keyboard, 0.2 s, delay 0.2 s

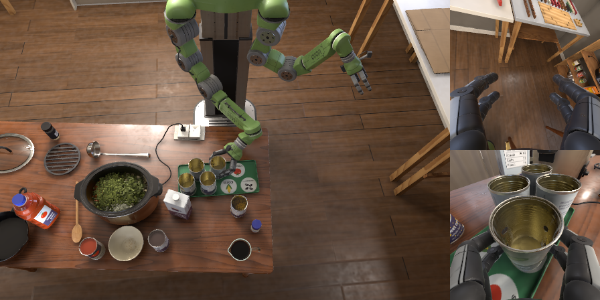R -27 1494 644, -65 50 -57, -66 0 75, 59, tips 19 -36 146, 18 39 146, -18 43 146, -18 -39 146. L 643 1249 964, 61 70 -36, -15 -35 -93, 91, tips 18 54 146, 18 -53 147, -18 -54 147, -18 54 146. Base. Camera 1551, 0 90 45, 100 -1 0

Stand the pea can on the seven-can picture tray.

R> z5 thumb 0 -2 0 index 0 2 0 middle 0 1 0 ring 0 -2 0 L> x1
